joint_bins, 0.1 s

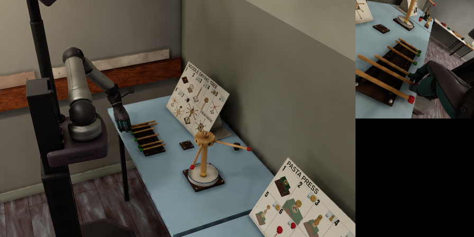R joints -89 71 -31 85 7 64 150, 301 337 805, 14 -6 -99, 9 -99 7, 7, tips 15 36 126, 22 56 126, 3 60 125, -12 47 117, -28 66 109. Torso joints 741. Base. Camera 14 -1545 2115, 24 80 -55, 96 -30 0

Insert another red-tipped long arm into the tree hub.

131 120 125 139 129 127 127 0 128 128 128 128 128 128 128 128 128 128 128 128 128 128 128 128 128 128 128
